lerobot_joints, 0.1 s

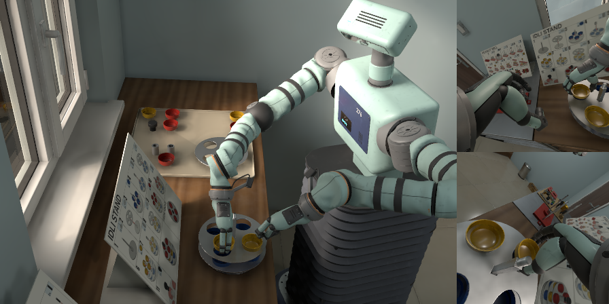R joints 81 0 -49 48 88 -71 -3, 540 187 98, 0 0 -100, 25 97 0, 49, tips 13 8 105, 18 70 105, 4 70 105. L joints 81 107 -76 130 81 -48 92, 469 314 233, 12 -35 -93, -97 -24 -4, 26, tips 14 -13 91, 13 -66 91, 5 -36 62. Torso joints 221. Base. Camera 841 1094 1070, -25 -77 -58, -96 28 5
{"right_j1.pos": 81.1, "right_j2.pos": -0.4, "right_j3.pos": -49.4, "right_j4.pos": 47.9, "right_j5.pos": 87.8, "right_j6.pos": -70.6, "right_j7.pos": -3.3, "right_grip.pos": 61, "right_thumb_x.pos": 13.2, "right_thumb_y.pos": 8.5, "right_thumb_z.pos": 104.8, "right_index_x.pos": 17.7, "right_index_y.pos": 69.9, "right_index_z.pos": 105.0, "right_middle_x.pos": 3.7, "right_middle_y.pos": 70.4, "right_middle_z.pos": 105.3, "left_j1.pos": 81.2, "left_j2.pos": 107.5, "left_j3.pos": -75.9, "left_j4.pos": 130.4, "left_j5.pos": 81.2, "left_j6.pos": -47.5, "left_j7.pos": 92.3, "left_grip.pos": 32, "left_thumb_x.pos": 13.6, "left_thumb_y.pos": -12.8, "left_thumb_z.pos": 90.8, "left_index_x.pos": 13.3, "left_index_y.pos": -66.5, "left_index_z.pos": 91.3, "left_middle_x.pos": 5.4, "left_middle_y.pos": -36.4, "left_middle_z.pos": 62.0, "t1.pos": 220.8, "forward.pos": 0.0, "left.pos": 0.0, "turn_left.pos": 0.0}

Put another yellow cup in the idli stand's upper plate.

{"right_j1.pos": 81.1, "right_j2.pos": -0.7, "right_j3.pos": -49.7, "right_j4.pos": 47.2, "right_j5.pos": 87.1, "right_j6.pos": -69.8, "right_j7.pos": -4.6, "right_grip.pos": 42, "right_thumb_x.pos": 13.9, "right_thumb_y.pos": 20.7, "right_thumb_z.pos": 103.7, "right_index_x.pos": 17.2, "right_index_y.pos": 61.7, "right_index_z.pos": 104.3, "right_middle_x.pos": 3.4, "right_middle_y.pos": 65.8, "right_middle_z.pos": 104.4, "left_j1.pos": 81.2, "left_j2.pos": 107.5, "left_j3.pos": -75.9, "left_j4.pos": 130.4, "left_j5.pos": 81.2, "left_j6.pos": -47.5, "left_j7.pos": 92.3, "left_grip.pos": 33, "left_thumb_x.pos": 13.6, "left_thumb_y.pos": -12.9, "left_thumb_z.pos": 90.9, "left_index_x.pos": 12.5, "left_index_y.pos": -66.7, "left_index_z.pos": 91.3, "left_middle_x.pos": 5.4, "left_middle_y.pos": -37.1, "left_middle_z.pos": 61.4, "t1.pos": 220.8, "forward.pos": 0.0, "left.pos": 0.1, "turn_left.pos": 0.0}
